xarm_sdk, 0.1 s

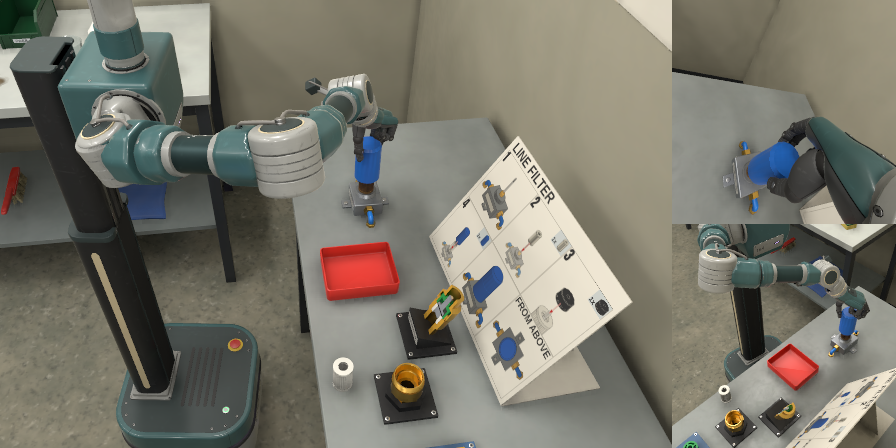R 504 88 166, 0 0 -100, 56 83 0, 48, tips 16 15 125, 24 78 125, 6 78 125, -10 43 56, -22 41 51. Base. Camera 425 -958 968, 1 71 -70, 100 0 1
arm.set_servo_cartesian([503.7, 87.7, 165.8, 179.9, 0.0, 145.9])
arm.set_gripper_position(428)
arm.move_thumb(15.7, 14.7, 124.5)
arm.move_index(24.3, 78.0, 125.4)
arm.move_middle(5.9, 78.2, 125.4)
arm.move_ring(-10.0, 43.3, 55.6)
arm.move_little(-21.8, 41.3, 50.9)
base.move(0.0, 0.0, 0.0)

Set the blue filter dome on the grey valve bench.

arm.set_servo_cartesian([502.9, 92.4, 208.7, 179.9, -0.1, 136.4])
arm.set_gripper_position(295)
arm.move_thumb(19.6, 57.8, 110.4)
arm.move_index(21.8, 55.5, 120.3)
arm.move_middle(5.7, 54.6, 117.4)
arm.move_ring(-10.3, 42.7, 55.7)
arm.move_little(-21.1, 40.8, 51.3)
base.move(-0.1, -0.1, 0.0)
